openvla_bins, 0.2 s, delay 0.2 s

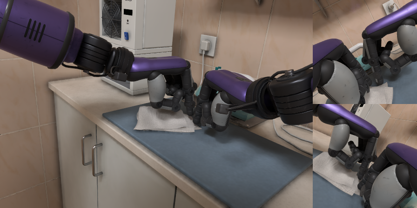R 130 46 784, -31 61 73, -12 -79 60, 0, tips 37 77 141, 31 84 218, 11 76 130, -17 70 116, -39 68 105. L 99 18 812, 46 78 42, -76 59 -27, 0, tips 37 -77 140, 30 -84 218, 10 -76 130, -18 -70 115, -39 -68 104. Camera 1204, 7 -93 -37

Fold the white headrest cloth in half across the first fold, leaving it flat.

128 128 128 128 128 128 0 128 128 128 128 128 128 128 128 128 128 128 128 128 128 128 128 128 128 128 128 128 0 128 128 128 128 128 128 128 128 128 128 128 128 128 128 128
